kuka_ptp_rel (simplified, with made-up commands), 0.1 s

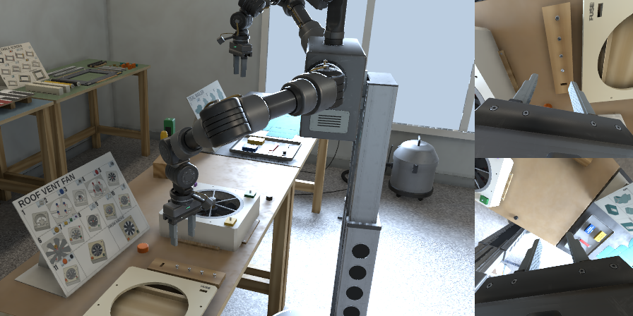R joints 144 46 -125 129 -74 32 -51, 401 -324 456, 0 0 -100, 61 -79 0, 48. L joints 87 56 -120 102 -58 -7 103, 447 422 116, -1 0 -100, 51 86 -1, 60. Torso joints 928. Base. Camera 120 1633 878, 13 -92 -38, -99 -15 3

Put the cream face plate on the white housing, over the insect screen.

L: PTP_REL {A1 -0.70, A2 0.89, A3 -0.24, A4 -3.60, A5 1.04, A6 1.40, A7 1.12}
